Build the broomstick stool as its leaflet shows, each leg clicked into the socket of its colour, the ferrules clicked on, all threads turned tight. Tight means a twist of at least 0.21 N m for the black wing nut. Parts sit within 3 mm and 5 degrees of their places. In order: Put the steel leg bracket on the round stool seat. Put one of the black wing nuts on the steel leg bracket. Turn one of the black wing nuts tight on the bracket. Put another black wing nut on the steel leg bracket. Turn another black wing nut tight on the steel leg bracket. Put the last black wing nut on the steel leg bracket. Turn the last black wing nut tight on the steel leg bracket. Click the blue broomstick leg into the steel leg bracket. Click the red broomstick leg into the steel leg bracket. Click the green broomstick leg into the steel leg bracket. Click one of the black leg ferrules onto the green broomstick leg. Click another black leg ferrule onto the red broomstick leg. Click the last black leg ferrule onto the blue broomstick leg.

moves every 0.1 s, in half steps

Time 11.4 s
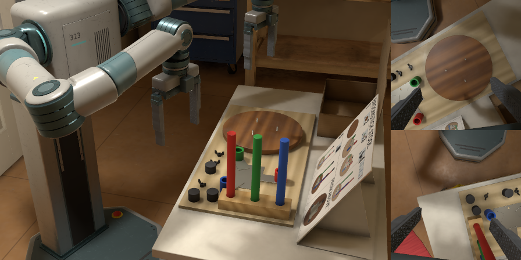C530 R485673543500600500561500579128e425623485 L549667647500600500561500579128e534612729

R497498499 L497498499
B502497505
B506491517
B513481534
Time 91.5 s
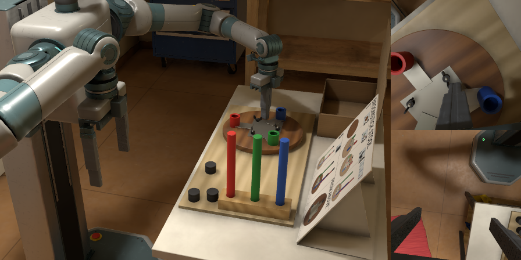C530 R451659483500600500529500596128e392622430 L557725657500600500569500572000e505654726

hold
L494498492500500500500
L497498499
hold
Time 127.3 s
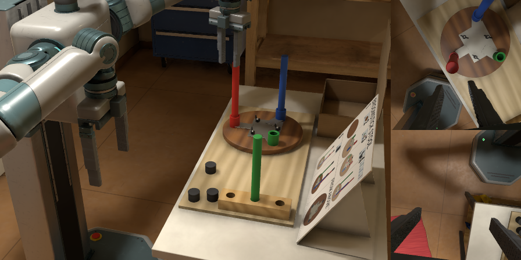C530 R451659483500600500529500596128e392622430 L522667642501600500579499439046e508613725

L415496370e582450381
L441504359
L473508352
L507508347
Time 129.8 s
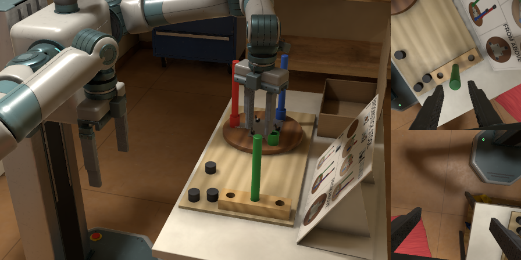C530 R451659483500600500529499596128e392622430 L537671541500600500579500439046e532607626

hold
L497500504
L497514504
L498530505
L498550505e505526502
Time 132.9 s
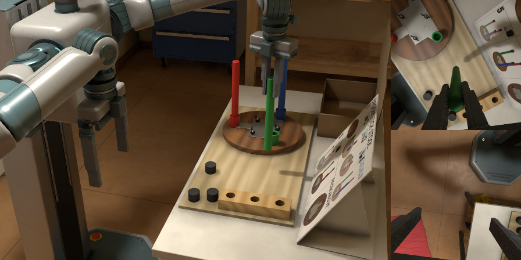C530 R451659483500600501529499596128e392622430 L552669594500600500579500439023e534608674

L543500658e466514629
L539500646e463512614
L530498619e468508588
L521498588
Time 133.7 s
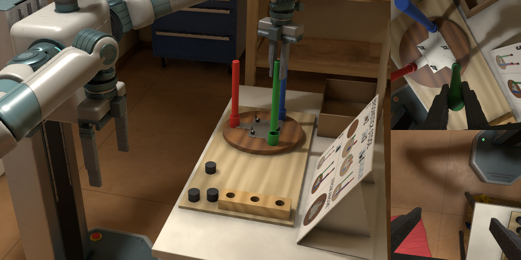C530 R451659483500600500529499596128e392622430 L560670622500600500579500439023e526611699

hold
hold
hold
L500510500
L500520500
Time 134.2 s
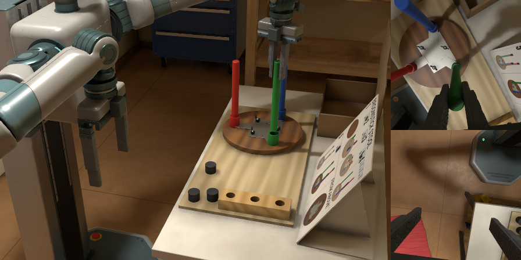C530 R451659483500600500529500596128e392622430 L560671622500600500579500439023e526611699

L500528500
L498526501
L499528503
L499534503
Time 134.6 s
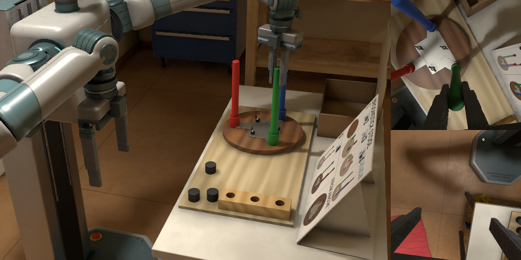C530 R451659483500600500529500596128e392622430 L560676622500600500579500439023e526614699

L498538501
L498538501
L498532501
L496526502
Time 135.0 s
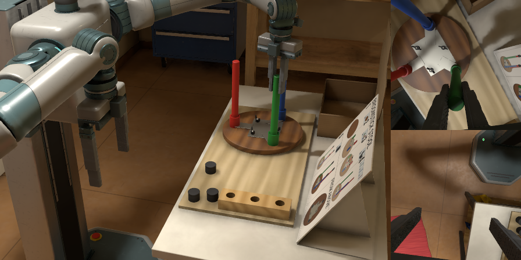C530 R451659483500600500529500596128e392622430 L560682621500600500579500439023e526618700

L498522501
L499528503
L499536503e502512499
L499542503
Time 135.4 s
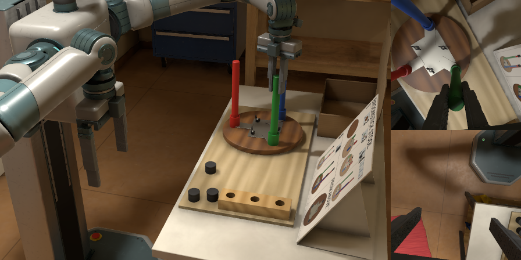C530 R450659483501600500529499596128e392622430 L560682621500600500579500439023e527618699

hold
hold
hold
L497532504
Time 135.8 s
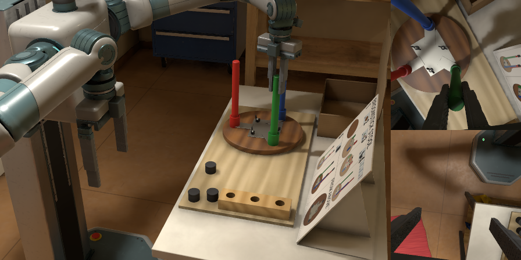C530 R450659483501600500529499596128e392622430 L560682621500600500579500439023e527617699

L497522504
L497510504
L497500504
L497496504
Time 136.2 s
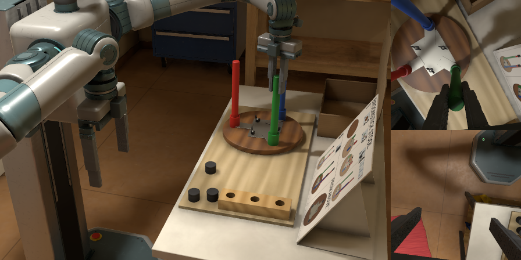C530 R451659483500600500529500596128e392622430 L560682621500600500579500439023e526617699

L497492504
L499490503
hold
hold
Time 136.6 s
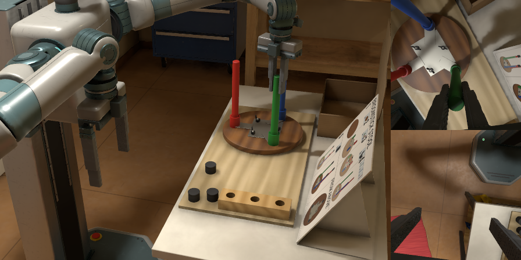C530 R451659483500600500529500596128e392622430 L560682622500600500579500439023e526617700

hold
L496492502500502500523
L496490502
L496472500
L492458493
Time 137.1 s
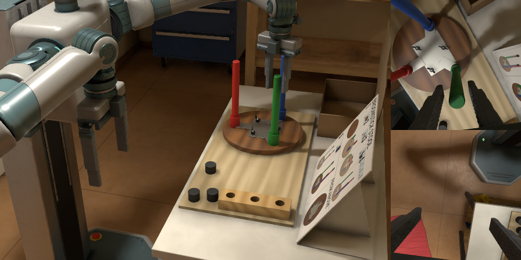C530 R451659483500600500529500596128e392622430 L560680622501600500579500438046e526616700

L472452467
L446468437500506500500e516478456
L427510411500518500500e525494438
L419552400500532500500e531514427
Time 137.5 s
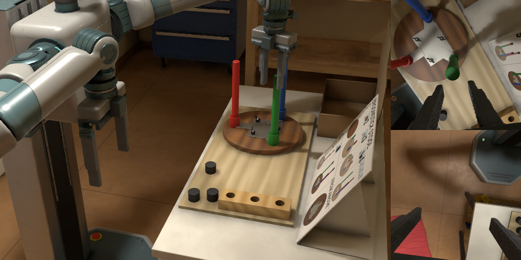C530 R451659483500600500529500596128e392622430 L553674612501600500576499436046e528613694

L414582395501546502500e535536418
L413592393498558501500e534544407
L413592393498564501500
L414592395498566501500
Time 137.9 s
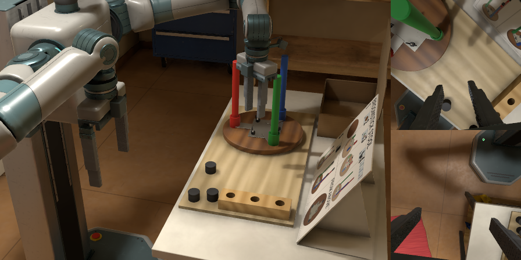C530 R451659483500600500529500596128e392622430 L539690593500600500552500415046e534619678

L414592395498566501500
L413592393498568501500
L413592393498566501500
L414592395498562501500e502558374
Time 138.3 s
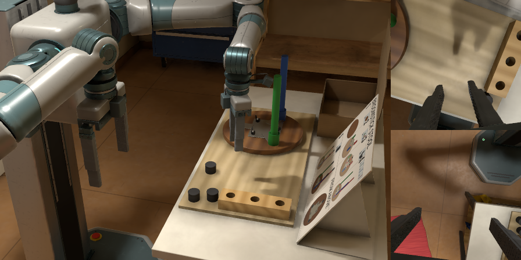C530 R451659483500600500529500596128e392622430 L524706574500600500514500401046e538630657

L418588398497550499500
L424582406497538499506
L438566426497524499500
L454546449
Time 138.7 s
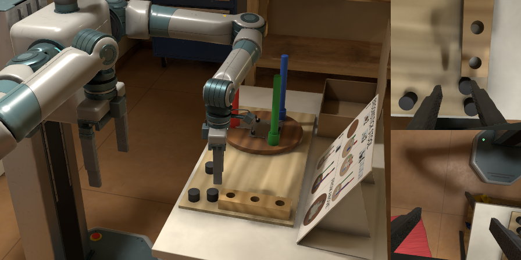C530 R451659483500600500529500596128e392622430 L511721557500600500488500401052e537639637

L475524472
hold
L497500499
L500498500500500500500
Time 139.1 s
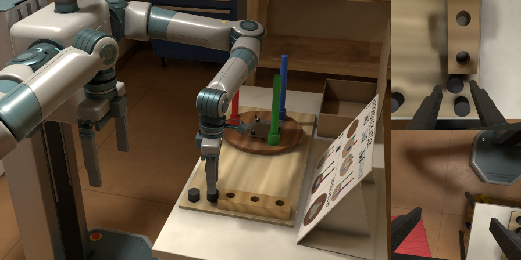C530 R451659483500600500529500596128e393622430 L508724554500600500486500401052e536642633

hold
hold
L499498503
hold
hold
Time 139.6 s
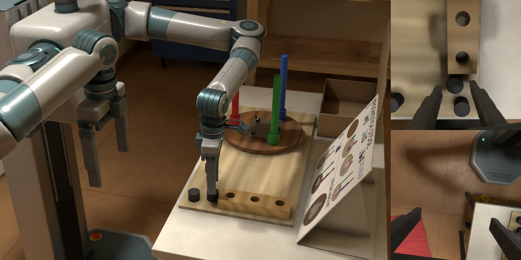C530 R451659483500600500529499596128e392622430 L508724553500600500486500401052e535642632

L497510504
L498524505
L498538505
L498544505
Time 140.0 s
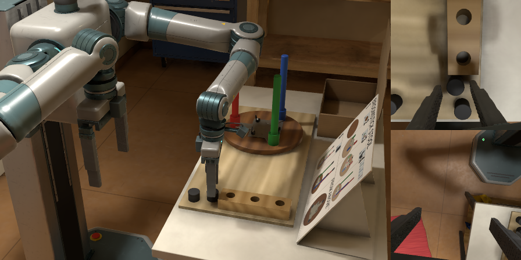C530 R451659483500600500529499596128e392622430 L508728554500600500486500401052e535644633

L497538504
L498528501
L498514501
hold
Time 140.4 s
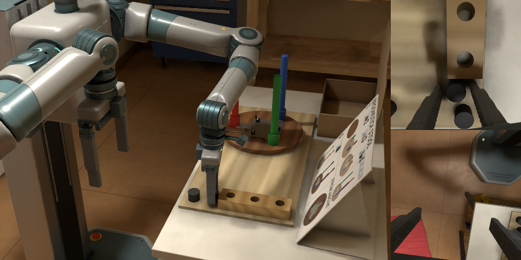C530 R451659483500600500529499596128e392622430 L508734554500600500486500401052e535648632

hold
L499498503500500500460
L499498503500500500460
L499498503500500500460
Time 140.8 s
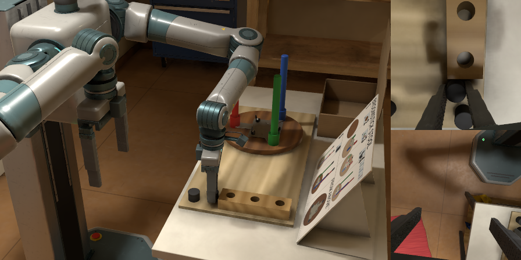C530 R451659483500600500529499596128e392622430 L508734554500600500486500401034e535648632

hold
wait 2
L502480513
L504458527
L514432555500496500500
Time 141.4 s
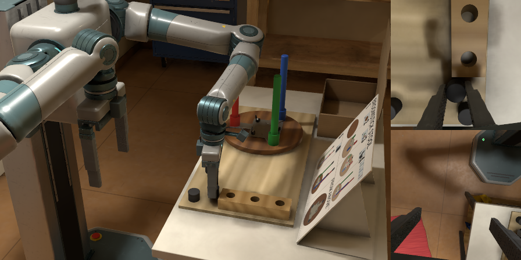C530 R451659483500600500529499596128e392622430 L508730556500600500486500401034e535646634

L520416584500494500500
L528404606500488500500e517430610
L531400621500482500500e510426629
L531398625501476502500e502426635
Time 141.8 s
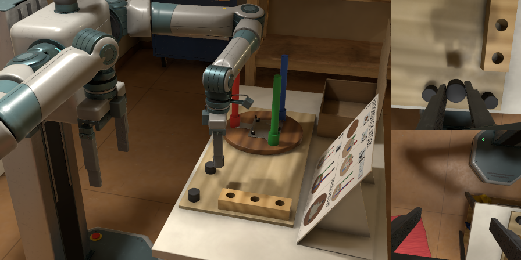C530 R451659483500600500529499596128e392622430 L513713574501600499494499400034e538635652

L532398627501474502500
L532398627503472501500
L532398627503472501500
L532398627503472501500
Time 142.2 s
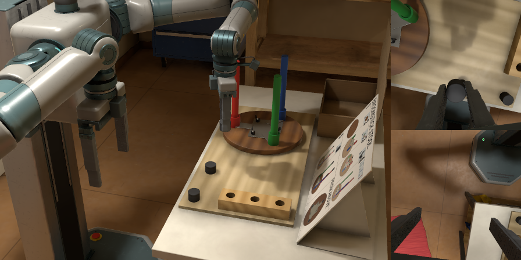C530 R451659483500600501529499596128e392622430 L519696596500600499511499401034e535623677

L536398625501472502500
L551398615501470502500e448446620
L569398602501470502500
L595402574502472499500
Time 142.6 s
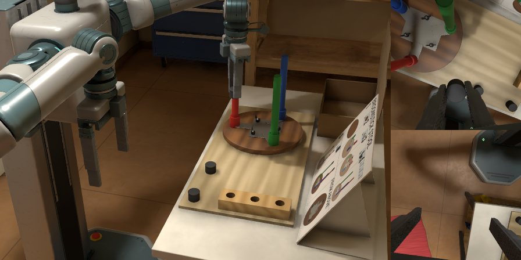C530 R451659483500600500529499596128e392622430 L528678616500600499528499404034e526614699

L615408548502476499500
L627420526502482499500
L625432514502486499500e506474477
L602454507e509480473
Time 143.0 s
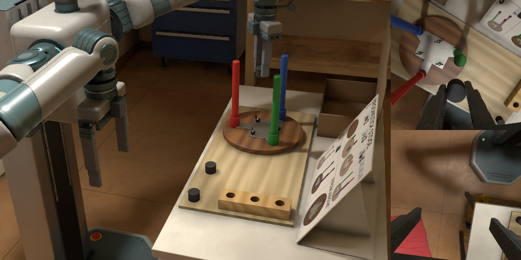C530 R451659483500600500529500596128e392622430 L550665620499600499539500408034e524609702

L574476506501496497500
L542492504
hold
hold
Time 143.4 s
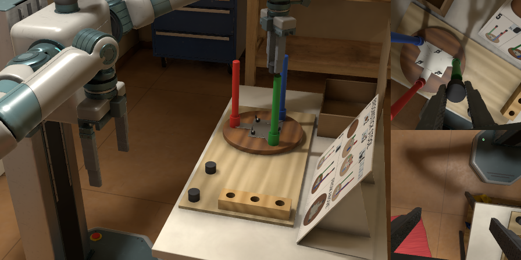C530 R451659483500600500529500596128e392622430 L557663621500600500540500408034e525608699

hold
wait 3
L497498499
hold
hold
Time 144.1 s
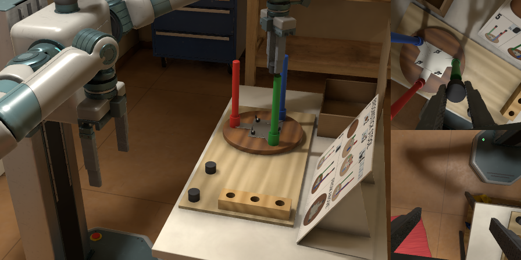C530 R451659483500600500529500596128e392622430 L557663621500600500539500408034e525608699

hold
hold
L504504504
L512510505
L514516506
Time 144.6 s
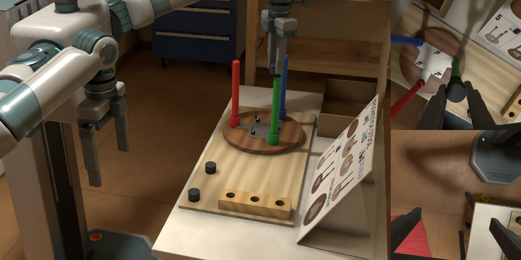C530 R451659483500600500529500596128e392622430 L559664621500600500540500408034e525608698

L512518505
L507518505
L502518504
L499524503
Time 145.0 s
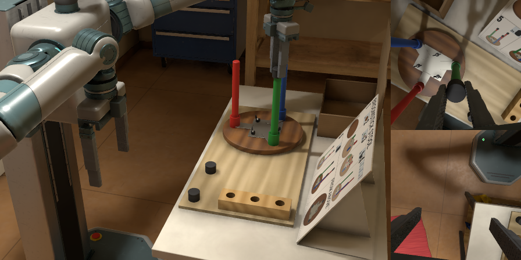C530 R451659483500600500529500596128e392622430 L560668621500600500539500408034e526610699

L498532501
L498534501
L498528501
L499522503
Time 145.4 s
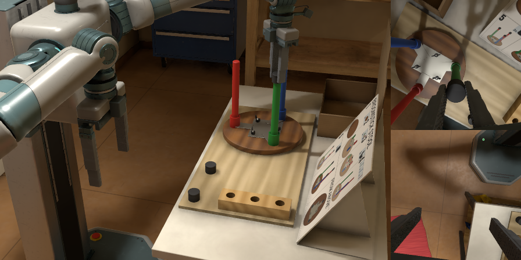C530 R451659483500600500529500596128e392622430 L560672621500600500539500408034e526612699

L498528501
L498536501
L498542501
hold
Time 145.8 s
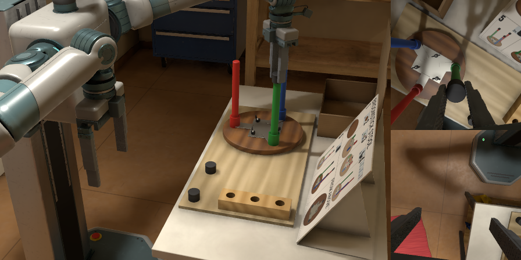C530 R450659483501600500529499596128e392622430 L560672621501600500540499408034e526613699

L497544504
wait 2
L497542504
L497540504
L497532504
L496520502e499500503
L496510502
